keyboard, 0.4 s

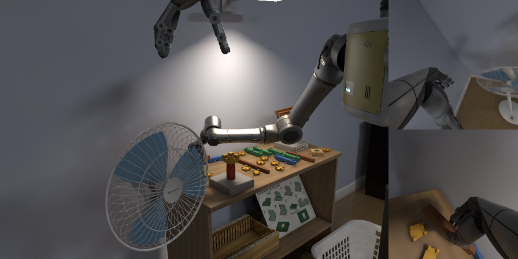R -5 547 1437, 11 98 17, -82 -1 58, 13, tips 16 36 134, 25 65 135, 6 65 135, -11 45 61. L 1 -2 624, 0 100 0, 100 0 -2, 104, tips 9 10 133, 25 -112 135, 6 -113 135, -11 -113 131. Base. Camera 629, -1 26 97, 100 5 0

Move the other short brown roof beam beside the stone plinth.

R> d48 r18 w11 q16 x12
